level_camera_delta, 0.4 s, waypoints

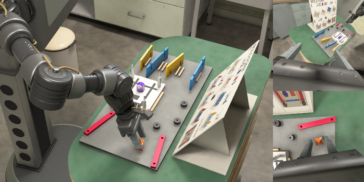R 6 1192 1024, 33 94 -9, -26 0 -97, 42. L 173 951 1704, 22 59 -78, -96 0 -28, 110. Base. Camera 1246, 0 68 73, 100 1 0

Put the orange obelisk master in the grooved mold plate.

R499518500500500500500 L500500500 B500500500
